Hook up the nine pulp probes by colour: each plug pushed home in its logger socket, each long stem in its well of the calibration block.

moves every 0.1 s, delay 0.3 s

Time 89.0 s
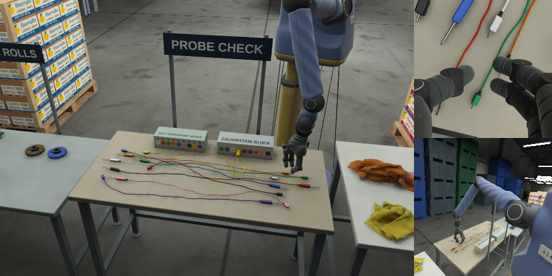C532 R604759589494599510486489598021t500478677i515521678m485521678e592579639

R519503489495511498500
R510500495
R503498499
hold
hold
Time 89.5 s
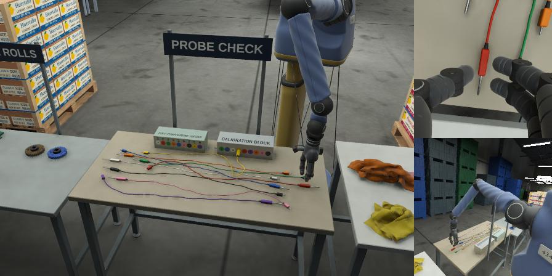C532 R618762580500600500512500599021t500478677i515521678m485521678e591584638

hold
R497511504500503500500
R495523507500506500500
R496525506500505500500
R497520503499503500500t500505500i500496500m500496500
R499517503i500495500
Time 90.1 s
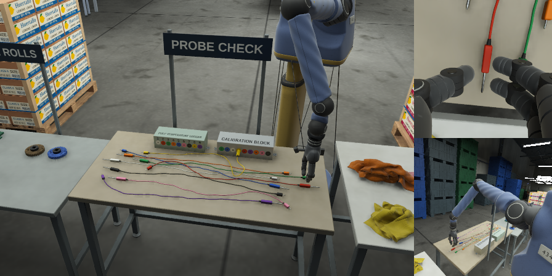C532 R617765580500600500515500599021t500478677i515521678m485521678e592587637

R500514503t500506500i500495500m500496500
R500507501t500506500i500495500m500495500
Rt500503500i500498500
Rt500511495i500491496m500492497
Rt500522488i500482492m500483492
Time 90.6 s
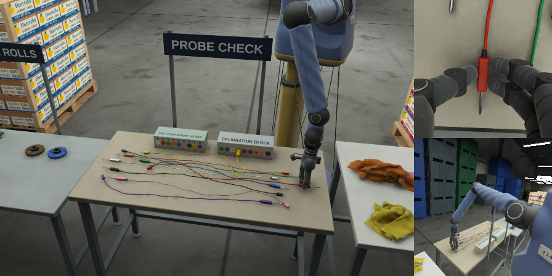C532 R616776581500600500519500598012t500483677i515517678m485517678e594593634

Rt500532482i500475488m500476488
Rt500530483
Ri500475489m500476489
hold
R499498502
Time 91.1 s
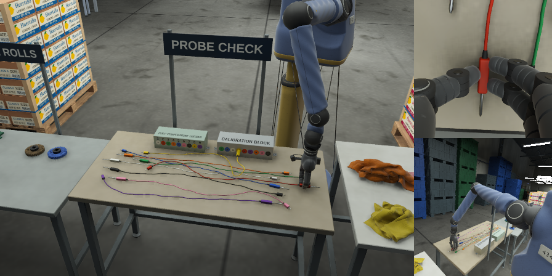C532 R616776581500600500519500598007t500486675i515516678m485516677e594593634

R498489502501499500500
R496477502501497500500e495491505
R490470504503492500500e494486507
R483469507505487500500
R478472508506484500500
R475474508507482500500
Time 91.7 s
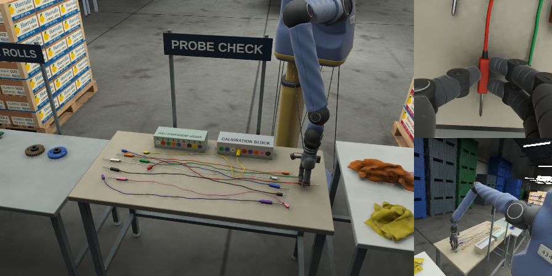C532 R615770582500600501515499599007t500486675i515516678m485516677e592587637

R474479510507482501500
R473484512507482502500
R471490515506483503500
R469494516506483504500
R468497517506482504500
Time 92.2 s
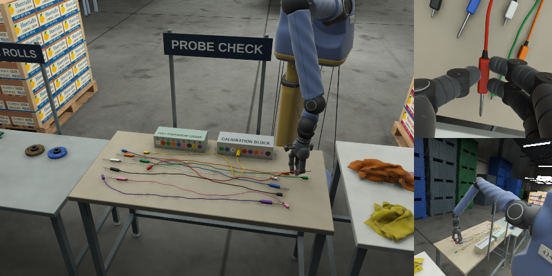C532 R602757586497599512484488598007t500486675i515516678m485516677e593578639

R468497518506482504500e507504494
R468497518505483505500e506505494
R468498518505483505500
R467498519506482505500
R468498519506482504500
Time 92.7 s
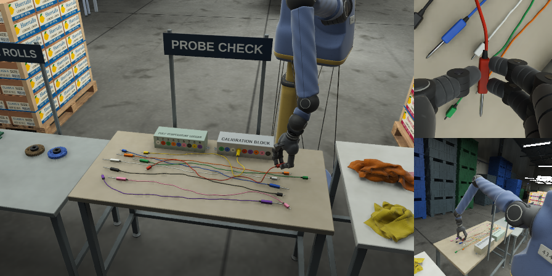C532 R585755595485597520454475585007t500486675i515516678m485516677e596575638

R469498518505482504500
R468498518505482505500
R469499518505483505500
R472502518505483505500
R475507518505482505500
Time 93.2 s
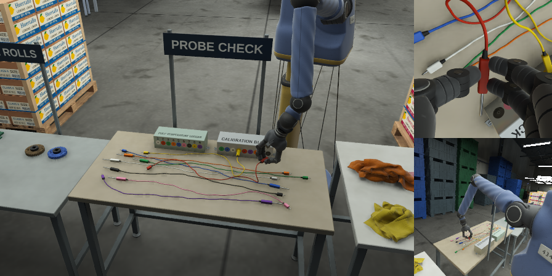C532 R567755604470593521431463562007t500486675i515516678m485516677e601573635

R478512518504482505500e502521492
R481518517503483506500e500526492
R485522517502483506500
R490521515502485505500
R494517511501489504500
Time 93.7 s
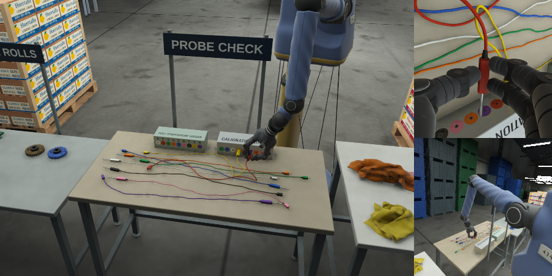C532 R552760613455588517419452534007t500486675i515516678m485516677e603579632

R497509506500494503500
hold
hold
hold
R501499509
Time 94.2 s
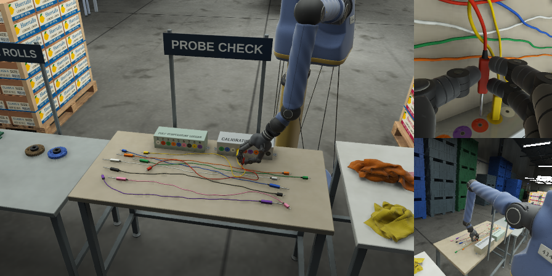C532 R548769619446584509418446515007t500486675i515516678m485516677e604587629

R502498516
R503498515
R502498510
R502499509
R501499508
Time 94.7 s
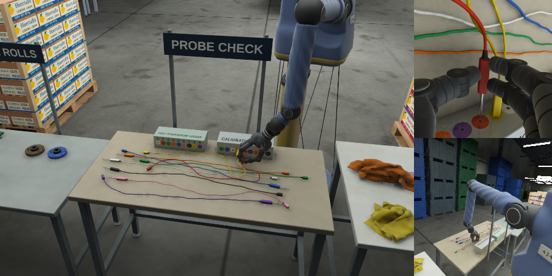C532 R548769623446584509418446516007t500486675i515516678m485516677e604586630

hold
hold
hold
R502498508
R503499515
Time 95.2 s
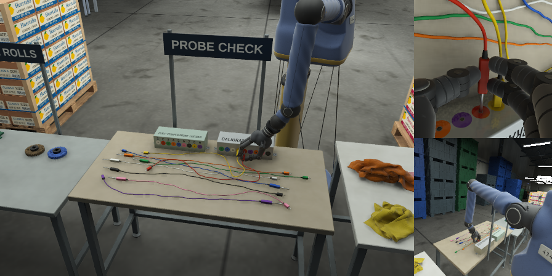C532 R549769626446584509418446516007t500486675i515516678m485516677e604586630

R503499517
R503499517
R502498515
R502499513
R502499511
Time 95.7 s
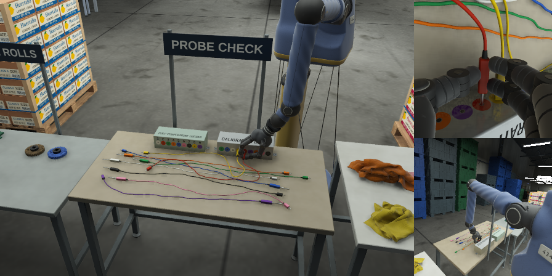C532 R550769630446584508418446516007t500486675i515515678m485516677e605586630

R502499511
R502499510
R502499509
R502499508
hold
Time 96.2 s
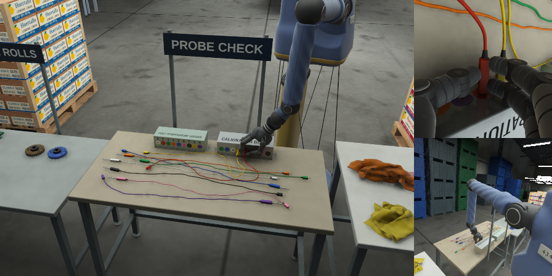C532 R551769635446584508418446516007t500486675i515516678m485516677e605585630

hold
R501499505t500525487i500479491m500479491
R500499502t500511495i500491497m500491497
Rt500499500i500501500m500501500
R500499502t500498500i500502500m500502500
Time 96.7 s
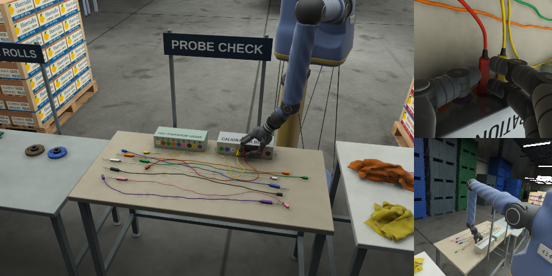C532 R551769635446584508418445516007t500486675i515516678m485516677e605585630

Rt500498500i500503500m500503500
Rt500497500i500503500m500503500
R500499501i500503500m500503500
R501497500i500502500
R504489496
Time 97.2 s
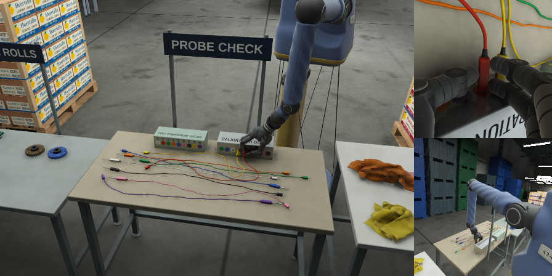C532 R551769635446584509418446516014t500482676i515519678m485519678e605586630

R507481492t500499500
R507478486499504498500t500498500
R507479481498509497500t500497500e496484507
R505481476498514495500i500501500
R504483472498517494500
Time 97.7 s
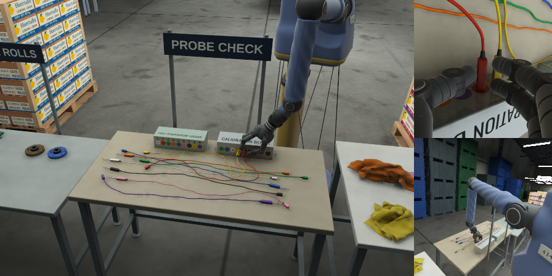C532 R553763631447585510417447518018t500480676i515521678m485521678e605579631

R504484470498518494500
R505486470497518494500t500500501
R505489470496518494500
R505492469495518495500
R504496468494518496500
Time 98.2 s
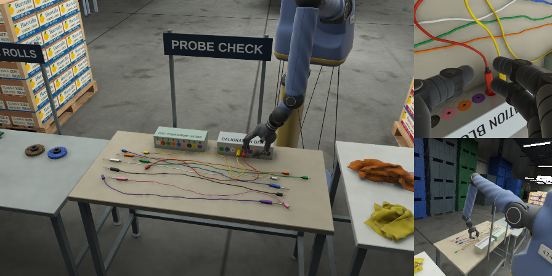C532 R556754616461590520422456545021t500478676i515521678m485521678e603571635

R504500468494518496500
R505503469493518496500
R506505468493518497500
R506505468493517497500
R505504468493517497500
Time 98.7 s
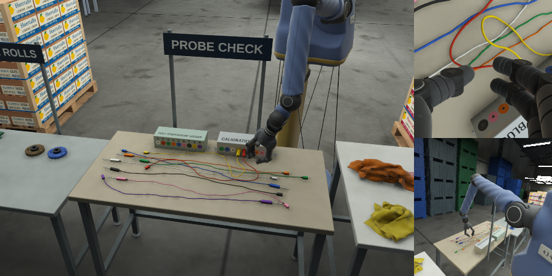C532 R559753598476595522440468573021t500478677i515521678m485521678e599574636

R505504468493518497500
R506505468492518497500
R506505469492518497500
R506504469493518497500
R506504469493517497500
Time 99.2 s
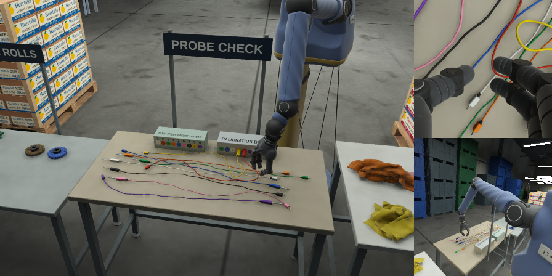C532 R562757580488598516467481592021t500478677i515521678m485521678e595582636

R505504468492517498500
R506505468492518498500
R506505470493517497500
R505503474494514497500
R504502481495511498500
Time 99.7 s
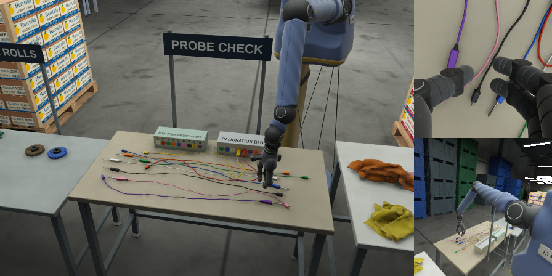C532 R565760561496600506499494600021t500478677i515521678m485521678e593591635

R502500491497506499500
hold
hold
hold
hold
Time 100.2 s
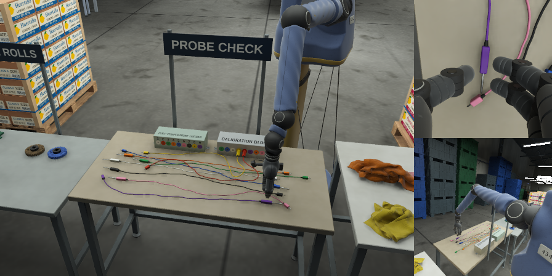C532 R567762552500600501516499599021t500478677i515521678m485521678e593596635

R499511502499502500500
R497523504499503501500
R498525504500502501500
R499520502500501500500t500505500i500496500m500496500
R500516502t500506500i500495500
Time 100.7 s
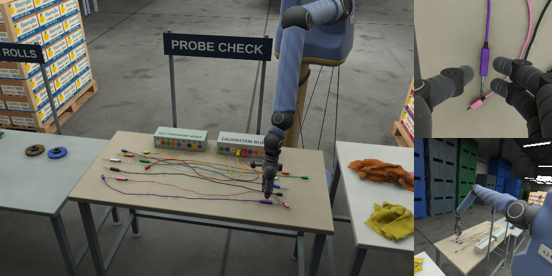C532 R566767553500600500518500598021t500478677i515521678m485521678e593600634

R500513502t500506500i500495500m500496500
R500507501t500506500i500495500m500496500
Rt500501500i500498500m500499500
Rt500512495i500491497m500491497
Rt500523488i500482492m500482492
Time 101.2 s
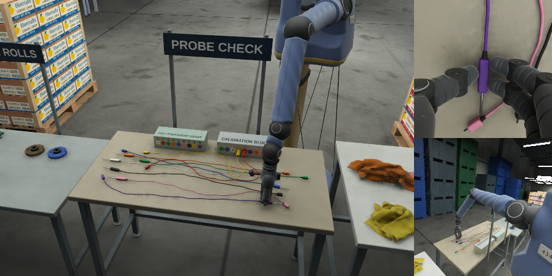C532 R566776553500600500518500598011t500484677i515517678m485518678e596607631

R500500502t500532481i500475487m500475488
Ri500475488
Rt500530483
hold
R500496502
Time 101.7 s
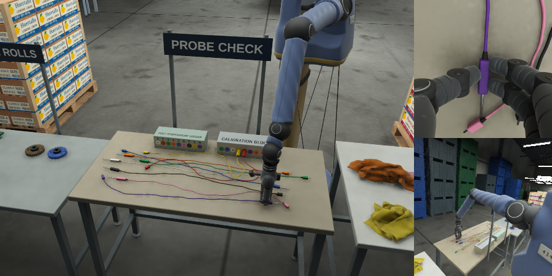C532 R566776553500600500518500598007t500486675i515516677m485516677e596607631

R500483502e496500502
R500468501
R500454502
R500447504
R500447505501499500500
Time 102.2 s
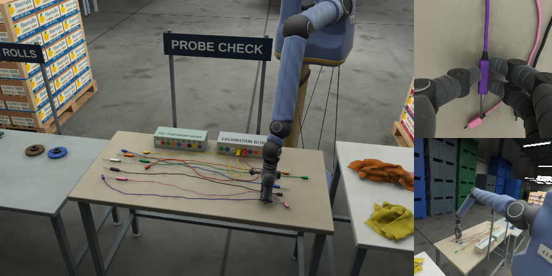C532 R566770553500600500518500598007t500486675i515516678m485516677e593602634

R500455508502497500500
R499467515504493501500
R498478523505488501500
R497487529506485501500
R497492533507483502500
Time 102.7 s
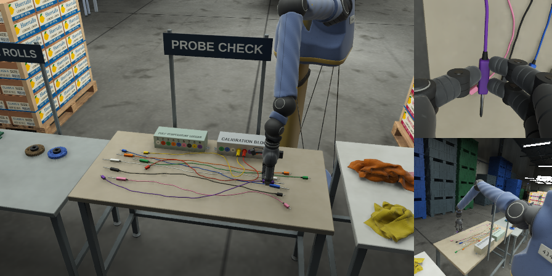C532 R566746557499600502513498599007t500486675i515516678m485516677e589582640

R497494535507483503500
R497495536507483502500e508495496
R496495536507482502500e508496496
R496495535507482502500
R497495535507483503500
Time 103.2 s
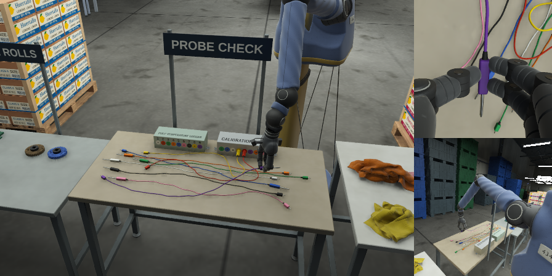C532 R564742574493599512482487598007t500486675i515516678m485516677e592571642

R498495535507483503500
R498496535507482502500
R497496535507482502500
R497497533507483503500
R497501532507483503500
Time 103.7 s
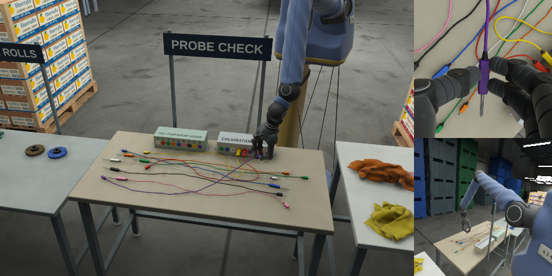C532 R562740593483597520452474584007t500486675i515516678m485516677e598563641

R497507528506482504500
R496513523505482504500e508516488
R496520518505483505500e505524486
R496525514504483506500
R496529511503482506500t500529484i500475488m500475488
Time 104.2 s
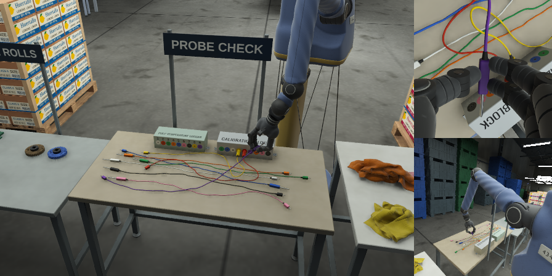C532 R559743609469593522429462560007t500486675i515516678m485516677e605562638

R495532510503482506500
R496533510503482506500
R496531509502483506500
R496526507501486506500
R497519506501489504500
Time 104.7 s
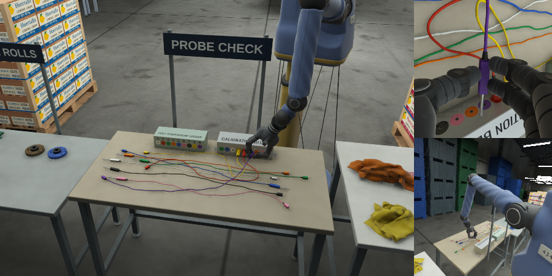C532 R557760615454587515418451531007t500486675i515516677m485516677e608577630

R499510504501494502500
R500502502500498501500
hold
hold
R502498509
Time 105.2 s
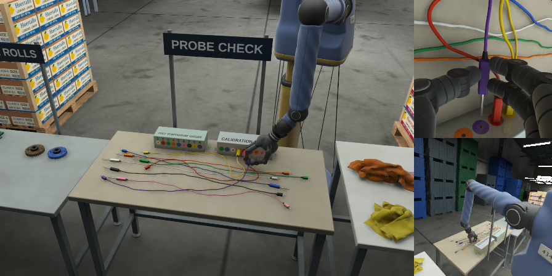C532 R555769617446584509418445516007t500486675i515516677m485516677e608587628

R503498516
R502498516
R501498512
R501498509
R502499508
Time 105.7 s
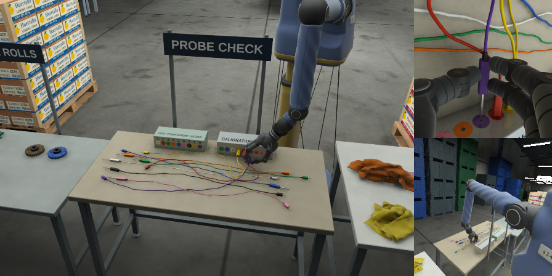C532 R556769621446584509418445516007t500486675i515516677m485516677e608586628

R501499505501500500500
hold
hold
hold
R502498508
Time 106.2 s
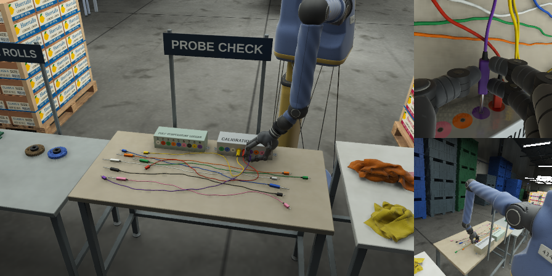C532 R556769624446584509418445516007t500486675i515516677m485516677e608586628

R503498514
R503499517
R503499517
R503499515
R502499515t500528485i500474488
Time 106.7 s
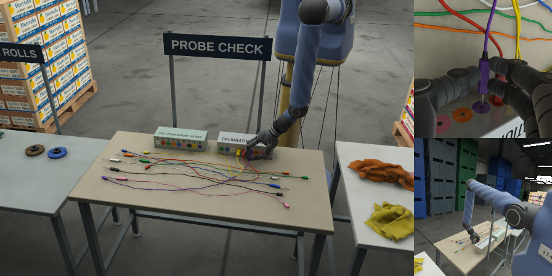C532 R557769628446584509418445516007t500486675i515516677m485516677e608586628

R503498514t500530483i500475489m500476489
R502498512
R502499513
R502499513
R502499510
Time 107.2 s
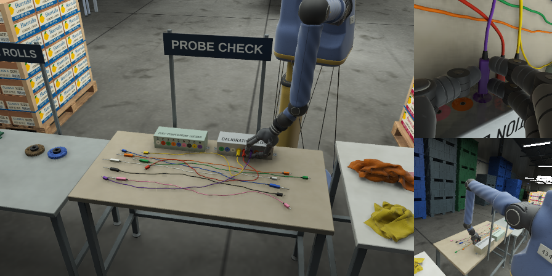C532 R558769632446584509418445516007t500486675i515516678m485516677e608585628

hold
hold
R501499505t500516493i500487495m500487495
R500499502t500499500i500499500m500499500
Rt500498500i500501500m500501500
R500499502t500498500i500503500m500503500
